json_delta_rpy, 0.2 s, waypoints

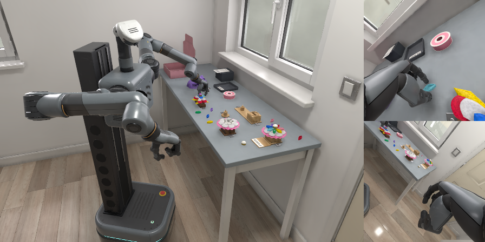R 343 -405 203, -1 0 -100, 74 67 -1, 8, tips 17 29 108, 25 63 109, 6 44 75, -13 40 67. L 342 583 17, 0 0 -100, -61 -79 0, 13, tips 17 -26 123, 25 -67 125, 6 -44 75, -13 -40 67. Base. Camera 546 -1099 757, -18 85 -49, 98 20 -1

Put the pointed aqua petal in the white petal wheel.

{"right": {"position": {"x": -0.2, "y": -0.2, "z": 0.0}, "thumb": {"thumb_x": 0.1, "thumb_y": 0.1, "thumb_z": 0.0}, "index": {"index_x": 0.4, "index_y": 0.2, "index_z": 0.0}, "middle": {"middle_x": 0.0, "middle_y": 0.0, "middle_z": 0.1}, "ring": {"ring_x": -0.2, "ring_y": 0.0, "ring_z": -0.7}}, "left": {"position": {"x": -0.5, "y": -1.3, "z": 0.9}, "grip": 0.05, "thumb": {"thumb_x": 0.0, "thumb_y": -4.4, "thumb_z": 0.0}, "index": {"index_x": -1.0, "index_y": 6.0, "index_z": 0.0}, "middle": {"middle_x": 0.0, "middle_y": 0.1, "middle_z": -0.7}, "ring": {"ring_x": 0.1, "ring_y": 0.0, "ring_z": -0.7}}}
